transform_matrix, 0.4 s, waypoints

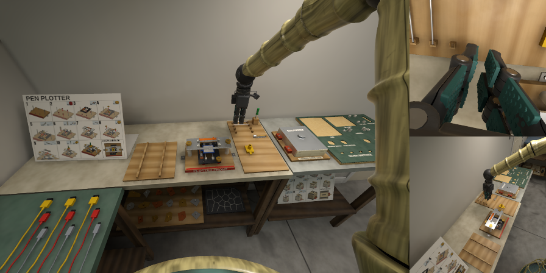R 815 -216 107, -1 0 -100, -99 15 1, 12. Base. Head -3 39. Camera 136 -5 549, 78 -4 -63, -5 -100 0
matrix: -0.146 -0.989 -0.011 0.815 -0.989 0.146 0.004 -0.216 -0.003 0.012 -1.000 0.107; gripper: 0.012
base: 0.000 0.000 0.000
head: -0.050 0.679

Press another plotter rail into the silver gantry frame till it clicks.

matrix: 0.020 -1.000 -0.005 0.887 -1.000 -0.020 0.005 -0.254 -0.005 0.005 -1.000 0.064
